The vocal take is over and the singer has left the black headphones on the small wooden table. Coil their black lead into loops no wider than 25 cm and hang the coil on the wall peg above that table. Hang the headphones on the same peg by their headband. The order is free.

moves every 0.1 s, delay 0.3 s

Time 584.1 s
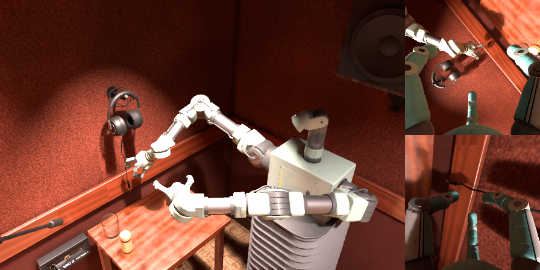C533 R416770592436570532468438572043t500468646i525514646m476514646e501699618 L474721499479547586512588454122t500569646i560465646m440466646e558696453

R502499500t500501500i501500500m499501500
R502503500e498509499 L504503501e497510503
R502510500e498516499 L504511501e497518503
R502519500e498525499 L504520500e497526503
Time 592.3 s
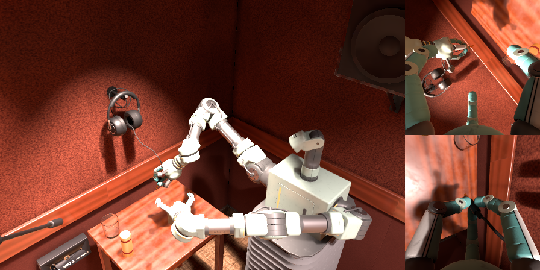C533 R452762559441579518480464591008t500488646i511506645m490506646e508701614 L474743499479547586512588454122t500569646i560465646m440466646e557718454

hold
hold
R501498500
R500498499
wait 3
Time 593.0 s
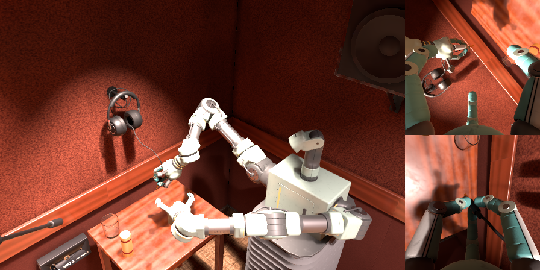C533 R452762559441579518480464591008t500488646i511506645m490506646e508701613 L474743499479547586512588454122t500569646i560465646m440466646e557718453

Rt499512494i489496495m515488489
R502496501 L504496501
R502492500e498498501 L503492501e498498502
R502486500e497491501 L503486500e498492502
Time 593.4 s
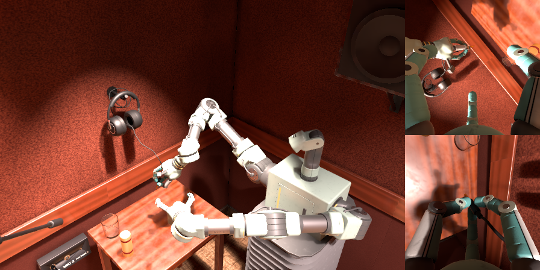C533 R451762558441579518480464591008t500488646i511506645m490506646e508701613 L474743499479547586512588454122t500569646i560465646m440466646e557718453

R501480500e497484500 L503481500e498486502
R502477500e498479499 L504477500e498482503
R502473500e500477499 L504473500e497481504
R502470500e500476499 L504471501e497481505
